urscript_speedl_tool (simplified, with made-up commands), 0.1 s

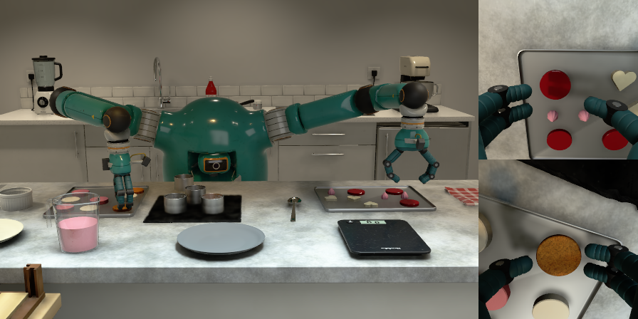R -326 431 1469, 1 100 -1, 37 -1 -93, 54, tips 0 -36 134, 12 35 135, -12 35 134. L 462 376 1478, 0 100 -1, -100 0 4, 54, tips 0 36 133, 12 -35 134, -12 -35 134. Base. Camera 448, 0 21 98, 100 1 0

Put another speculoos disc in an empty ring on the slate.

right: speedl(in_tool([0.000, 0.000, 0.040, 0.00, 0.00, 0.00]), a=5)
right: rq_move(147)
right: set_thumb([0.000, 0.000, 0.000])
right: set_index([0.000, 0.000, 0.000])
right: set_middle([0.000, 0.000, 0.000])
left: speedl(in_tool([0.000, 0.000, 0.000, 0.00, 0.00, 0.00]), a=5)
left: rq_move(146)
left: set_thumb([0.000, 0.000, 0.000])
left: set_index([0.000, 0.000, 0.000])
left: set_middle([0.000, 0.000, 0.000])
set_base([0.000, 0.000, 0.00])
